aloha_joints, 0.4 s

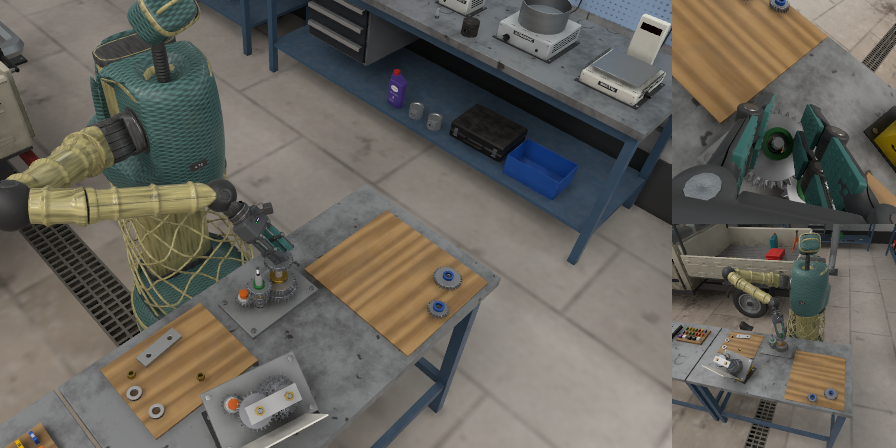R joints 123 45 65 128 -111 -46 61, 693 -30 191, 58 40 -71, 57 -82 0, 30. Torso joints 574. Base. Camera 1598 -658 1455, -51 47 -72, 64 77 5
[2.144, 0.788, 1.132, 2.228, -1.943, -0.806, 1.057, 0.27, 0.574, 0.000, 0.000, 0.000]

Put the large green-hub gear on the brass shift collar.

[2.085, 0.783, 1.106, 2.242, -2.056, -0.794, 1.120, 0.18, 0.573, 0.000, 0.000, 0.000]
